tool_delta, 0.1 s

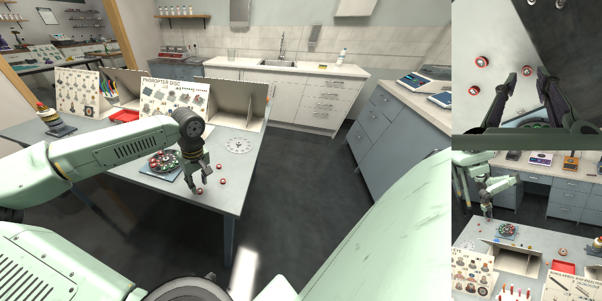R -99 439 338, -1 100 0, -77 -1 -64, 38. Base. Head -34 40. Camera 492, 0 64 76, 100 0 0

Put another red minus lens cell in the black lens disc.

R502499506501501500500 B500500500
